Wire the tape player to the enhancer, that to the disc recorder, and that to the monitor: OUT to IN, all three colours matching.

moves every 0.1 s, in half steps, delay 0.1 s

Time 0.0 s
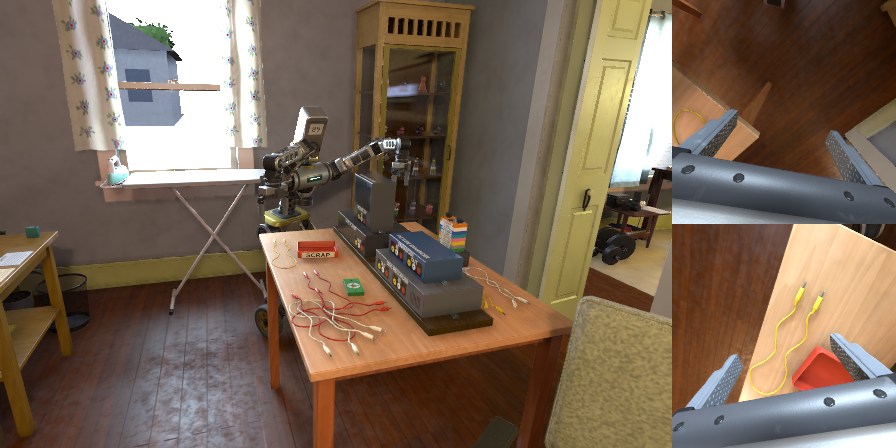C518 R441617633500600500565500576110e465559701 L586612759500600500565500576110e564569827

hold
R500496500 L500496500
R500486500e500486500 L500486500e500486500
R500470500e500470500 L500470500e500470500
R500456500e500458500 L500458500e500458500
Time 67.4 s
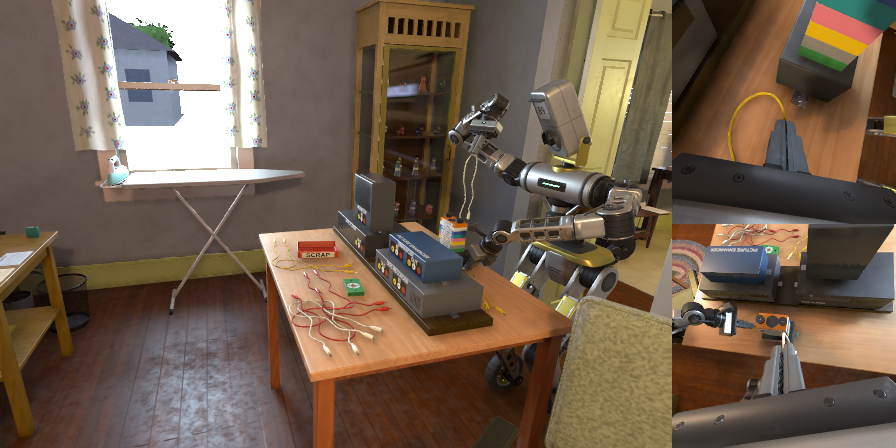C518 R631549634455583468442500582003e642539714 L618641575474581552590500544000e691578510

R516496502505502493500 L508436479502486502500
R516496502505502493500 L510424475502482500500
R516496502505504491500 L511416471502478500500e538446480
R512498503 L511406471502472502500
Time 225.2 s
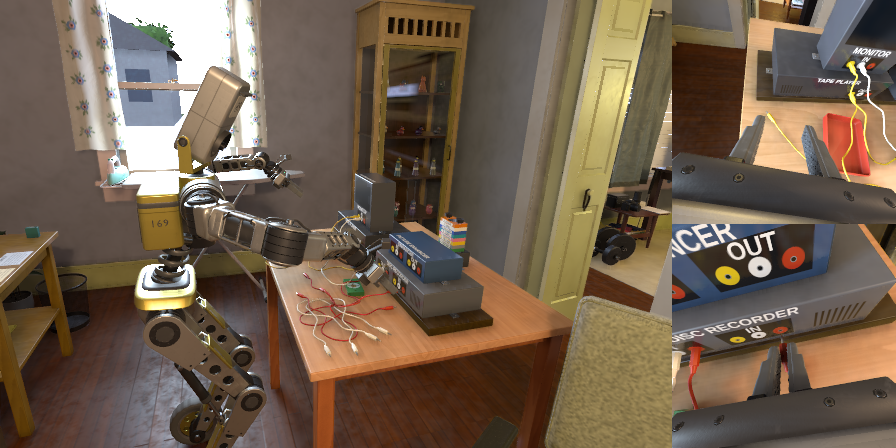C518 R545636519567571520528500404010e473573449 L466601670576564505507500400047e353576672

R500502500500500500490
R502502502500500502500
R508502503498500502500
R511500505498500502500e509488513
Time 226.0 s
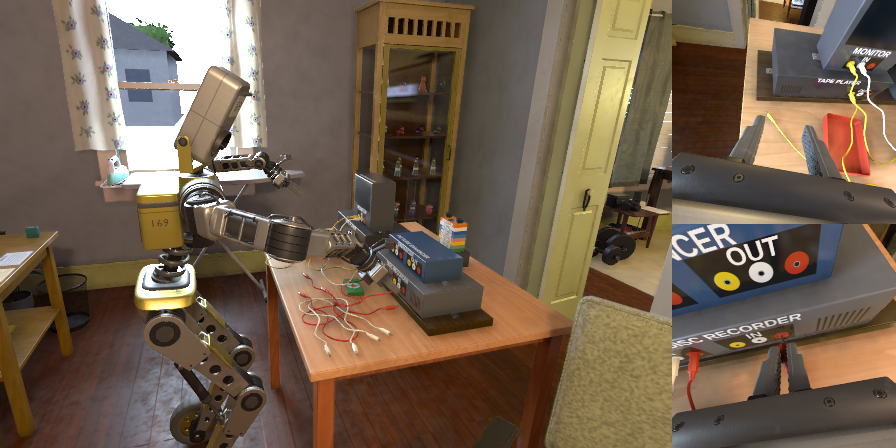C518 R547636519566572519528500404010e475572451 L466601670577564505507500400047e353575672

R519500504
R523502506
R515502505
R517502504
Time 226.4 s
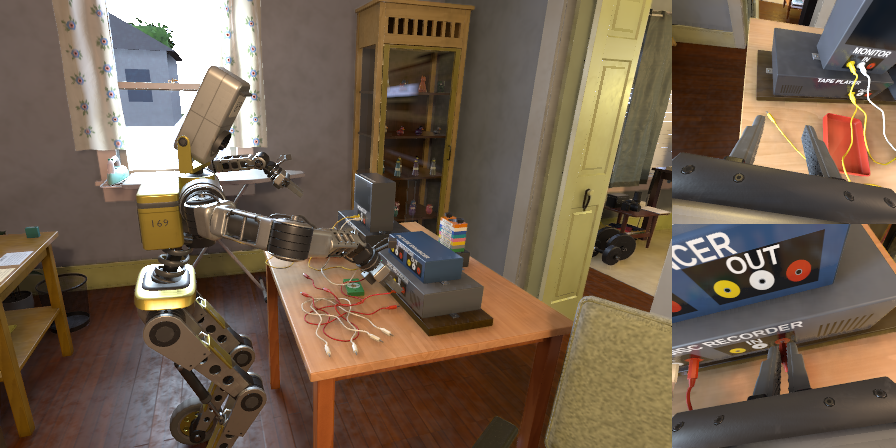C518 R549636520566573519528500404010e476572452 L466601670576564505507500400047e353575672

R519502506
R515502505
hold
R510502503 L504502500
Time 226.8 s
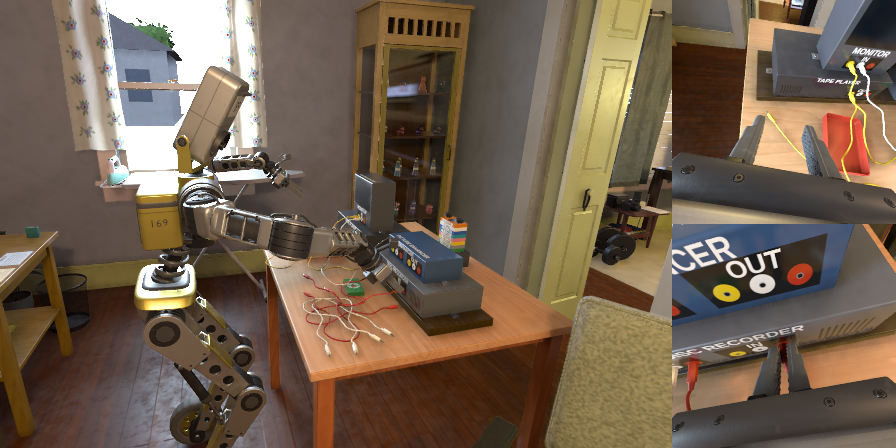C518 R550636520566573519528500404010e477572453 L466601670577564505507500400047e353575672

R506502501
R502502502
R498502500
hold
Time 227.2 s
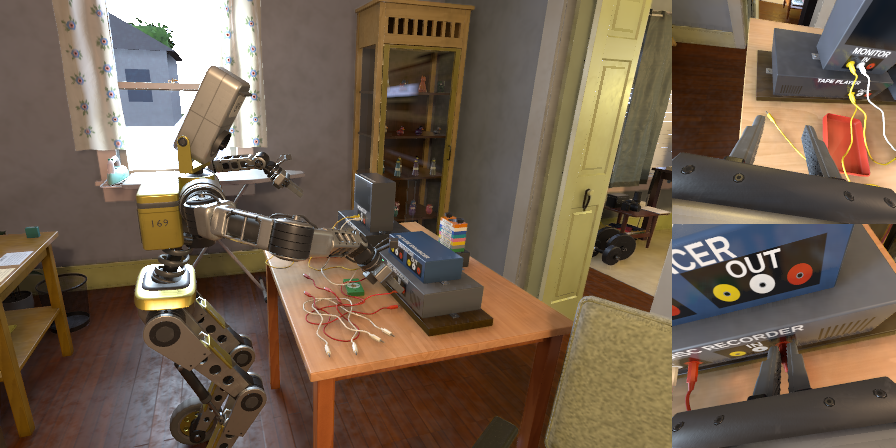C518 R550636520566573519528500404010e477572452 L466601670577564505507500400047e353575672

hold
hold
R498502500500500500510
hold
hold
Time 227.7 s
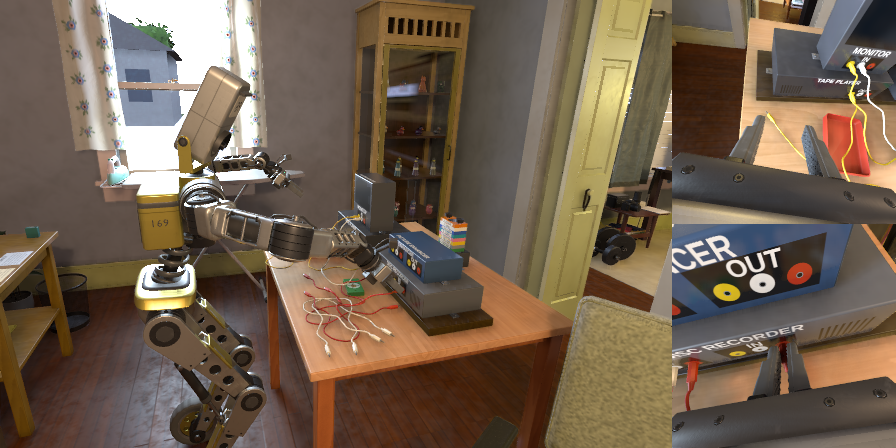C518 R549636520567572519528500404020e476573452 L467601670576564505507500400047e353575672

hold
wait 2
R492490497
R481480494500500500503
R469470491
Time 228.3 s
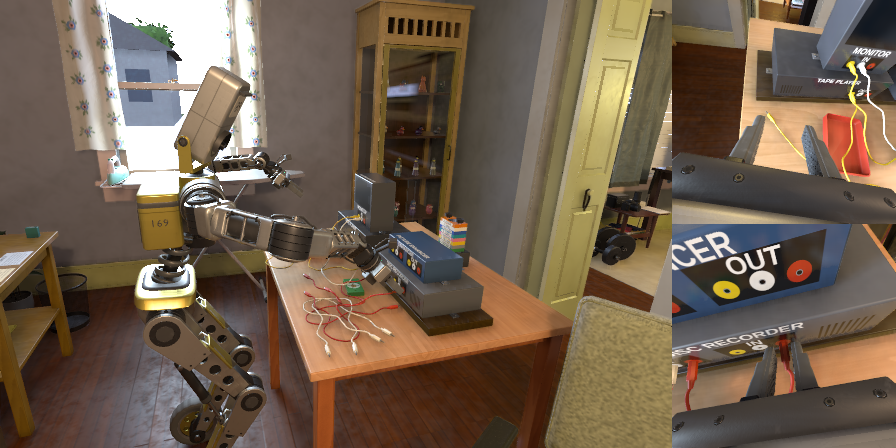C518 R549636520566572519528500404020e476572452 L467601670576564505507500400047e353575672

R458466486500500500515
R452476479502500500500
R449490475502500498507
R458500478
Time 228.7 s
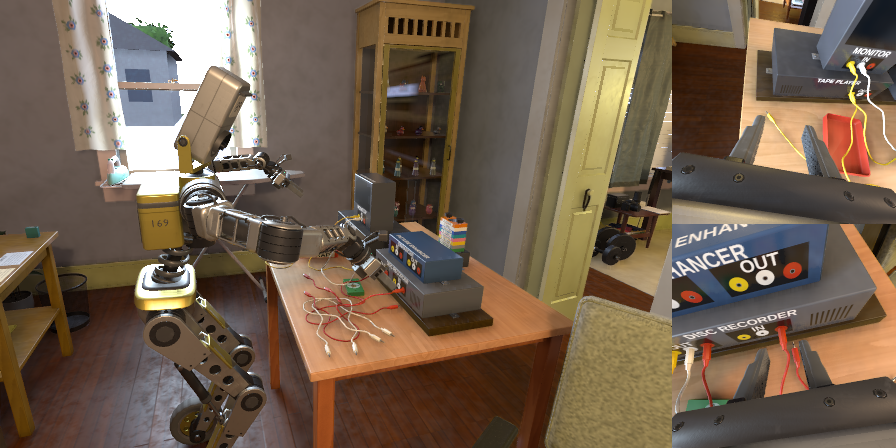C518 R541629517567572520528500404038e470571445 L467601670576564505507500400047e353575672

R470504485500500498500
R487502493
R496502498
hold
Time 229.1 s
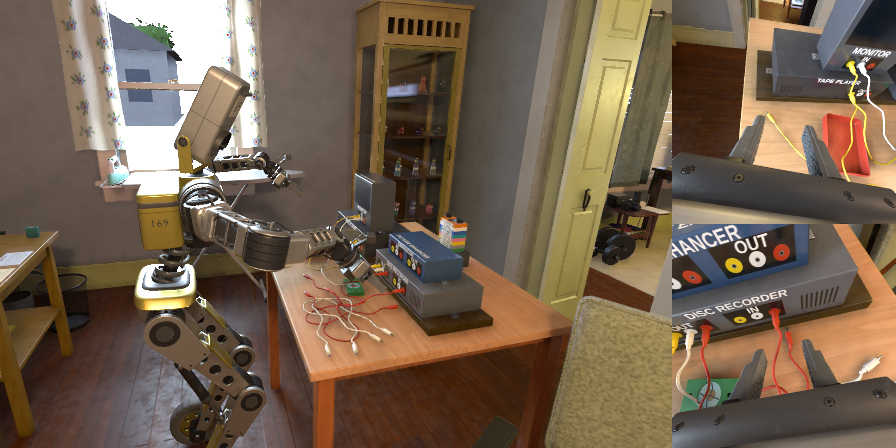C518 R534630513568571520528500404045e465573440 L467601670576564505507500400047e353575672

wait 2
R504504483500500500474e489494493
R511512469
R523524464502498498500
R533540469
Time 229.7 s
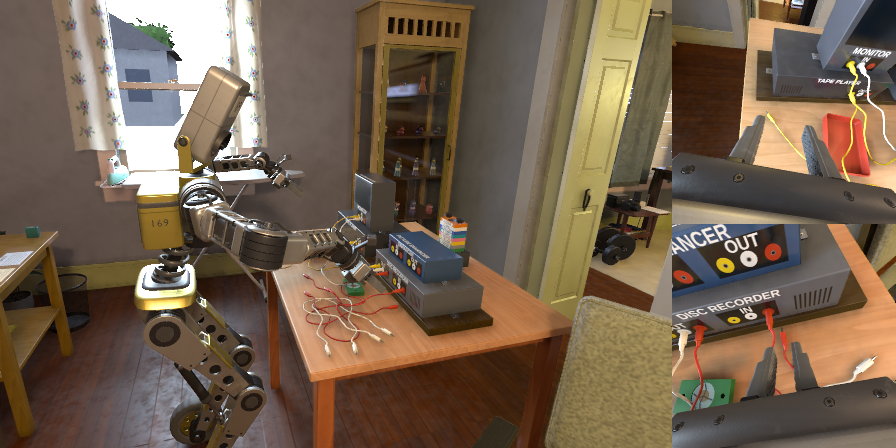C518 R535631510568571520528500404019e463572439 L467601670576564505507500400047e353575672

R541552484
R541554506
R531540527
R518522540
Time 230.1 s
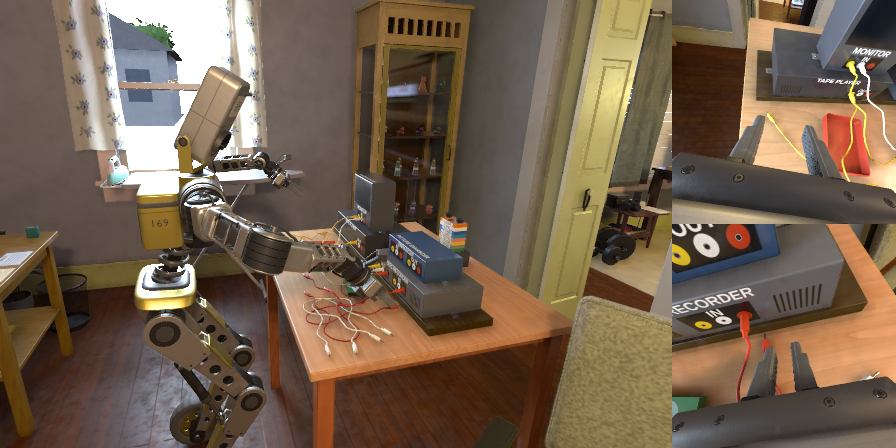C518 R543641507568570521529500404019e466575441 L467601670576564505507500400047e353575672

R508512541
R501512534e525500526
R500514520
R501518510
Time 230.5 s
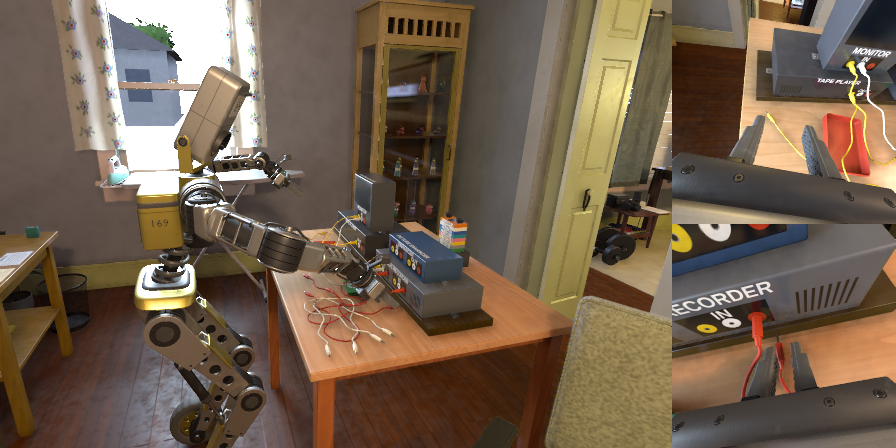C518 R545645514568570521529500404018e472576447 L466601669576564505507500400047e353575672

R498514502
hold
hold
R500502502
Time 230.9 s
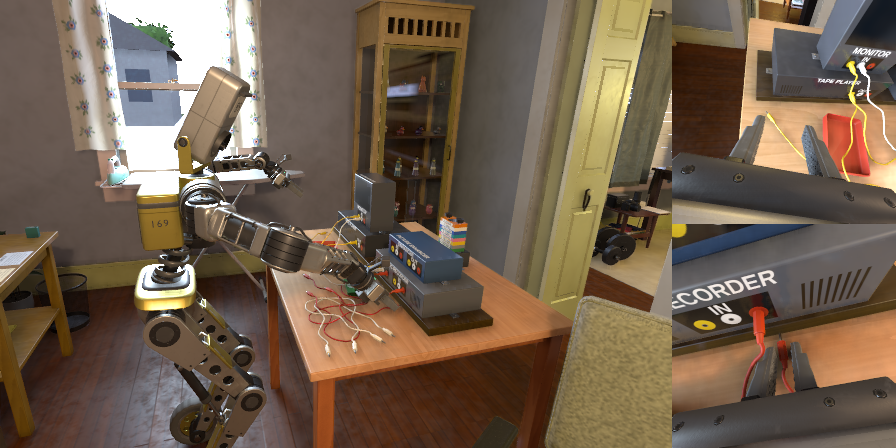C518 R545647515568570521529500404019e473577449 L466601670576564505507500400047e353576672

R500502502498500500481
hold
R500500500500500500500
hold
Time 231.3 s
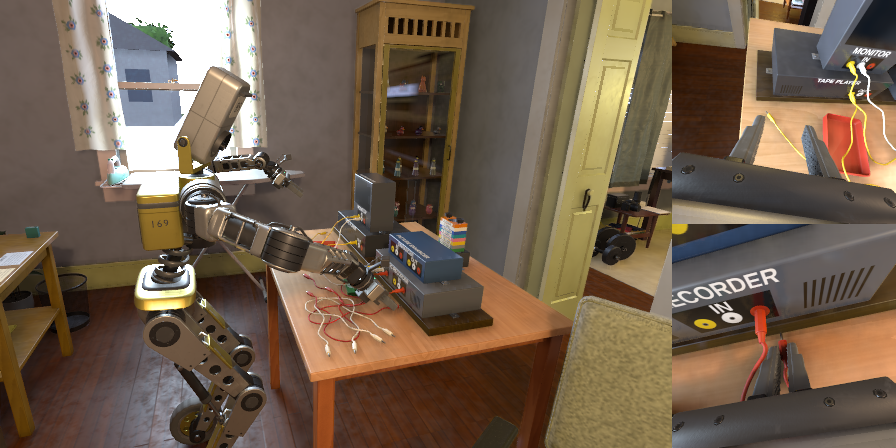C518 R545647515568570521529500404010e474577449 L467601670576564505507500400047e353576672

hold
hold
R495492488500500500506
R487484475
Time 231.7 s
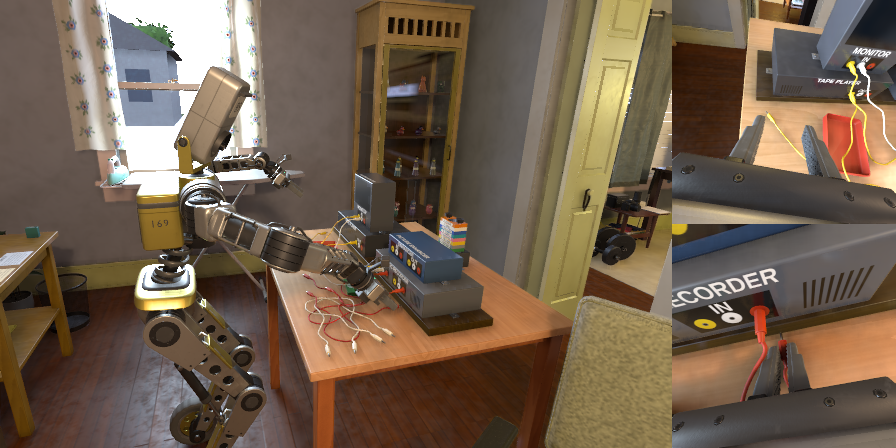C518 R545647515568570521529500404010e473577448 L467601670576564505507500400047e353576672

R480474464
R480464464
R488448477
R495430492
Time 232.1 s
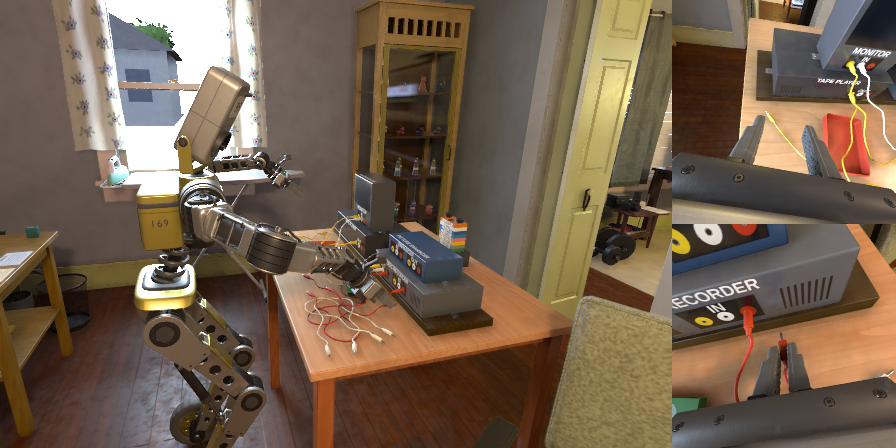C518 R541639508568570521529500404010e466574441 L467601670576564505507500400047e353576672

R500418502500502500500
R505412508500504498500
R516418515500504498500e509474509
R528432517500504498500e518472516
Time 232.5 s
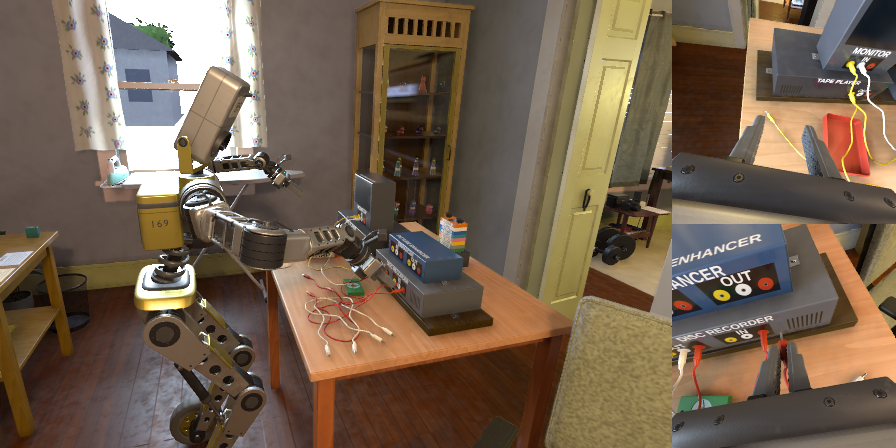C518 R542623509569569520528500404010e464571439 L467601670576564505507500400047e353576672

R538464516
R542494514
R539506510
R529506507
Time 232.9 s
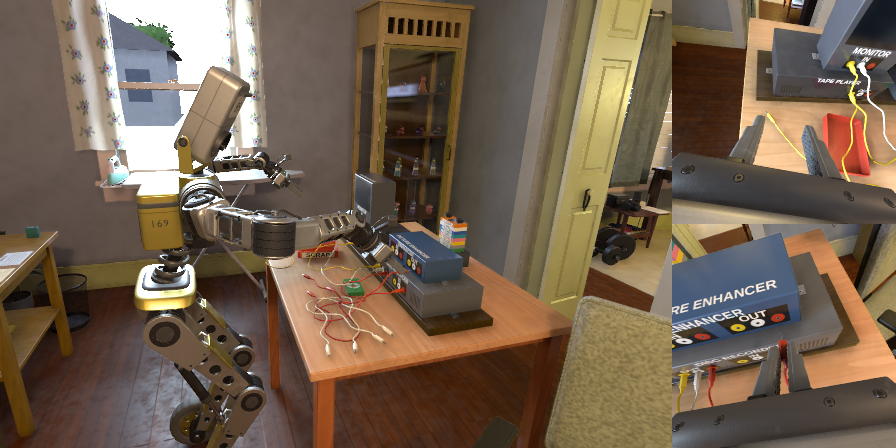C518 R550617512570569519526500403010e468567444 L467601670576564505507500400047e353576672

R515502505
hold
hold
R500500500
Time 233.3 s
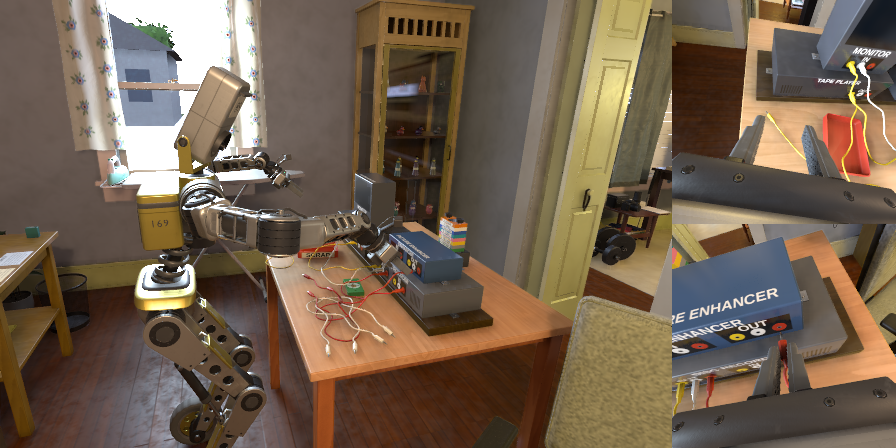C518 R552617513570569519526500404010e471567446 L467601670576564505507500400047e353576672

R502500500500500500490
R506500501500500502500
R508500503500500504500
R510500503498500504500
R510498503
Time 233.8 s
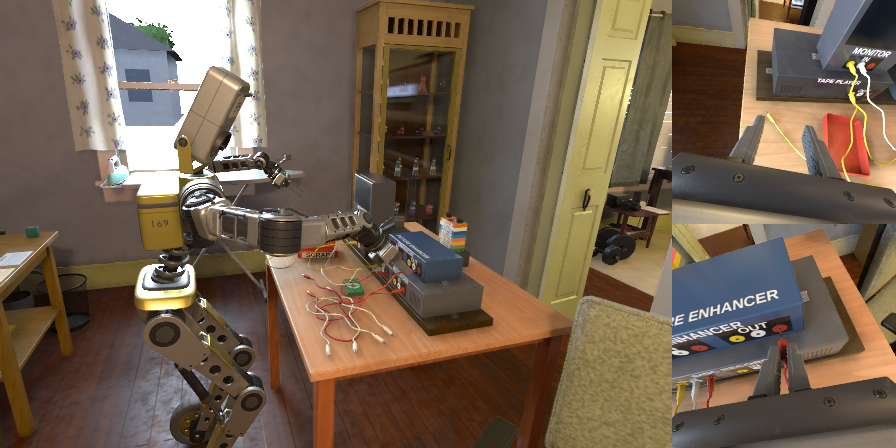C518 R553617513569570519526500403010e472567447 L467601670576564505507500400047e353576672

R510498503
R510500503
R512500503
R512500503
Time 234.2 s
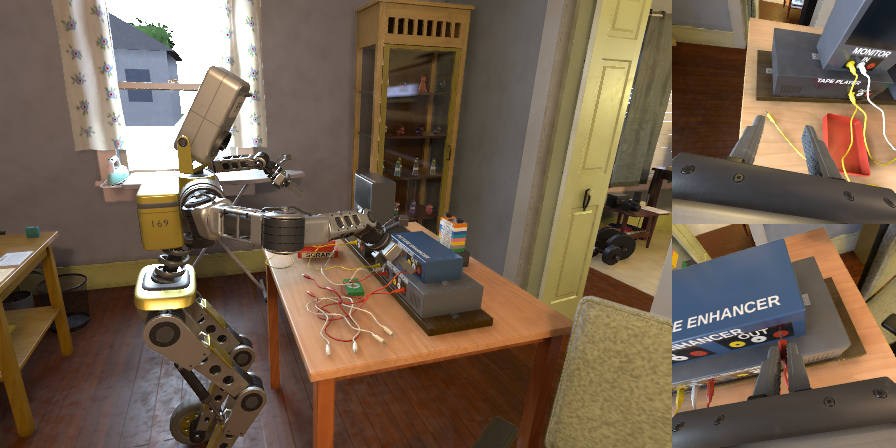C518 R555617514568571518526500404010e473567449 L467601670576564505507500400047e353576672

R514500503
R514500503
R516500502
R519500504
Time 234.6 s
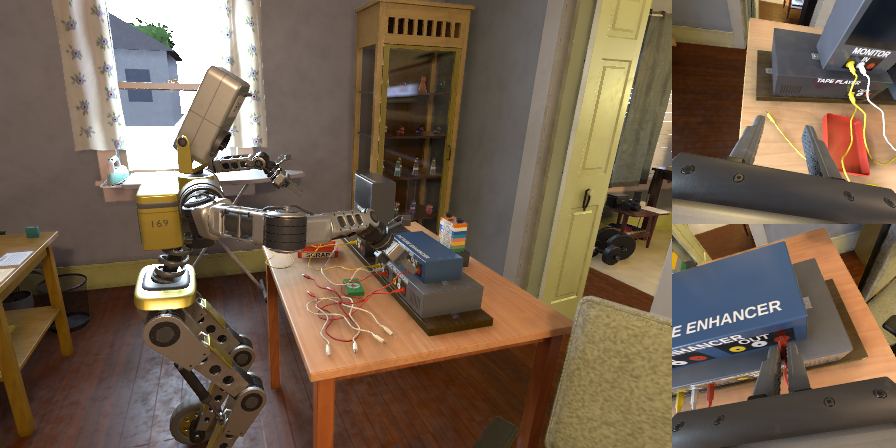C518 R557617515568571518526500404010e474567450 L466601670577564505507500400047e353576672

R516500502
hold
R512500503
R510500501
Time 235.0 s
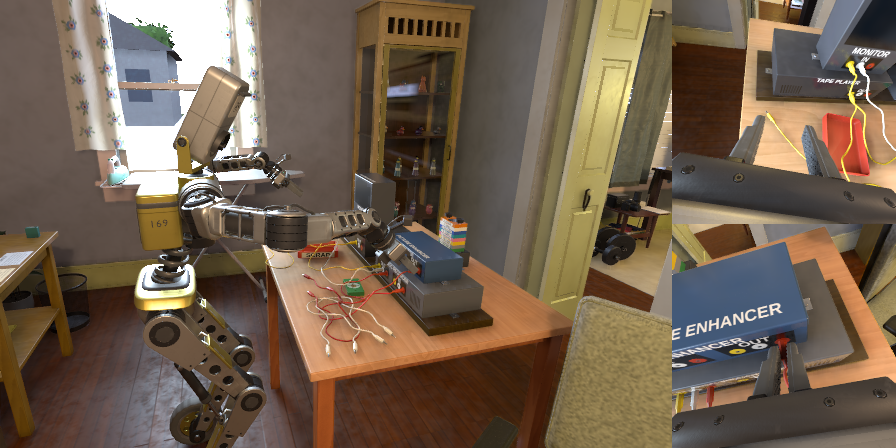C518 R558617515567572518527500404010e475567451 L466601669577564505507500400047e353576672

R506500499
R502500500
R500498500502500498500
hold
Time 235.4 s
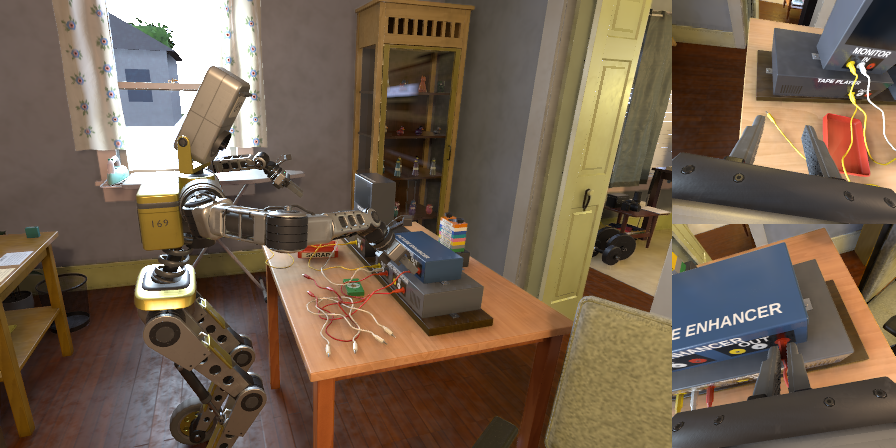C518 R558617515568571518526500404010e474567450 L466601670576564505507500400047e353576672

R500498500
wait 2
R500498500500500498510
hold
R500500498500500500500
